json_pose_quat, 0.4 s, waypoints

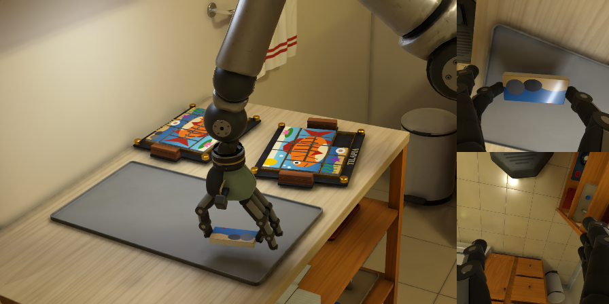R 404 71 1057, 0 0 -100, 0 100 0, 126, tips 0 -75 145, 23 74 147, 0 74 147, -23 74 147. L 20 619 908, 0 -2 -100, -1 100 -2, 82, tips 0 53 144, 23 -78 145, 0 -46 146, -23 -78 145. Base. Camera -1029 272 1632, 85 28 -45, 29 -96 -6
{"right": {"position": [0.404, 0.071, 1.057], "rotation": [0.001, 0.000, -1.000, 0.001], "gripper": 0.126, "thumb": [0.000, -0.075, 0.145], "index": [0.023, 0.074, 0.147], "middle": [0.000, 0.074, 0.147], "ring": [-0.023, 0.074, 0.147]}, "left": {"position": [0.020, 0.619, 0.908], "rotation": [0.001, 0.007, -1.000, 0.010], "gripper": 0.082, "thumb": [0.000, 0.053, 0.144], "index": [0.023, -0.078, 0.145], "middle": [0.000, -0.046, 0.146], "ring": [-0.023, -0.078, 0.145]}, "base": [0.000, 0.000, 0.000]}

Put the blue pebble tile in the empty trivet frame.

{"right": {"position": [0.405, 0.072, 1.057]}, "left": {"position": [0.177, 0.581, 0.909], "rotation": [0.003, 0.228, -0.974, 0.008], "gripper": 0.067, "thumb": [0.000, 0.043, 0.145], "index": [0.023, -0.079, 0.145], "middle": [0.000, -0.032, 0.145]}}
